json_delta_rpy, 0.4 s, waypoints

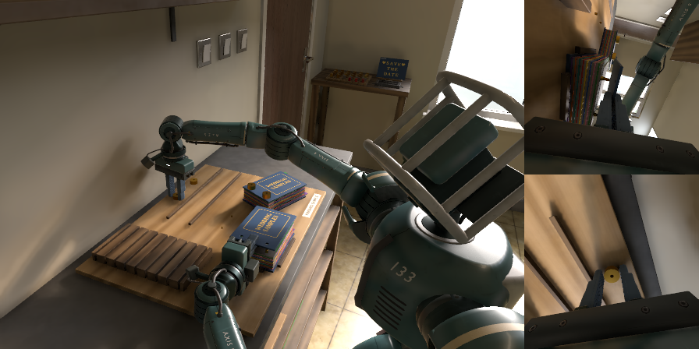R 572 -464 28, 1 -1 -100, 81 -58 1, 27. L 362 -163 79, -42 -91 -4, -3 -4 100, 3. Base. Camera 419 540 625, -9 -88 -47, -100 8 4

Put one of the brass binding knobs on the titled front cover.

{"right": {"position": {"x": 0.0, "y": 0.0, "z": 0.1}, "grip": 0.14}, "left": {"position": {"x": 0.0, "y": 0.0, "z": -1.9}, "rotation": {"roll": -0.3, "pitch": 0.0, "yaw": 0.0}, "grip": 0.00}, "base": {"forward": 0.0, "left": -0.2, "turn_left": 0.0}}
